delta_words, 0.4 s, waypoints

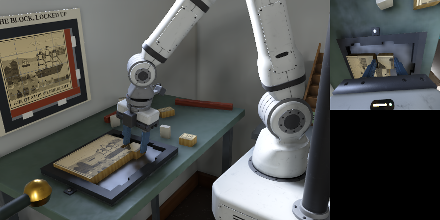R -100 423 814, -15 98 10, 82 18 -55, 50. Base. Camera 461, -1 37 93, 100 4 0

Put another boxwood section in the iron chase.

R left 12 up 1 away 7 tipaway 0 B500500500
